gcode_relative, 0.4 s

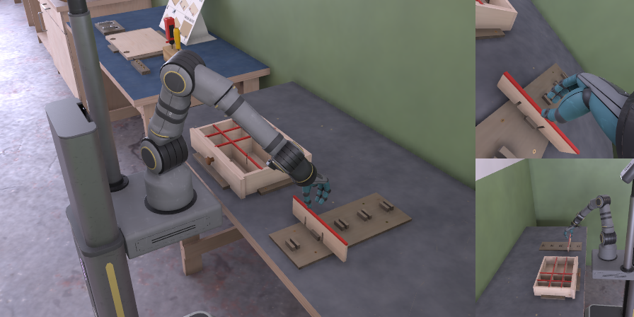R 376 -251 963, 0 0 -100, 99 10 0, 22, tips 13 22 105, 21 56 106, 6 56 106. Base. Camera -289 -1119 1778, 38 76 -53, 88 -47 -4

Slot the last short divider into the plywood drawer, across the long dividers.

G91 G1 X-1.3 Y-7.1 Z-4.4 A0.1 B0.0 C-2.6 S21.8
